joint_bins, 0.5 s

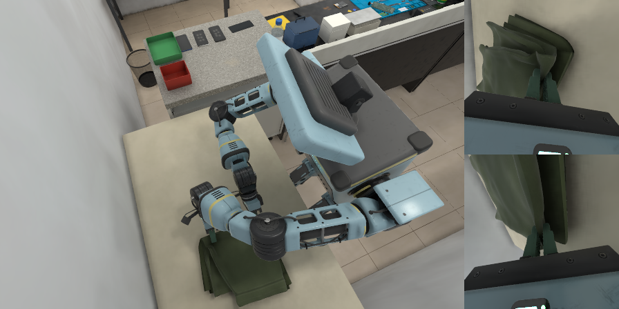R joints 82 24 -88 114 -122 47 -88, 356 97 59, 2 71 -70, -1 -70 -71, 7. L joints 115 -5 -124 67 88 -93 -108, 537 86 59, 10 61 -79, 4 -80 -60, 8. Torso joints 440. Base. Camera 499 279 1041, -15 -46 -88, -93 36 -3

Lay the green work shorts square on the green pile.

129 132 127 129 133 126 122 16 126 124 128 122 128 126 128 14 128 128 128 128
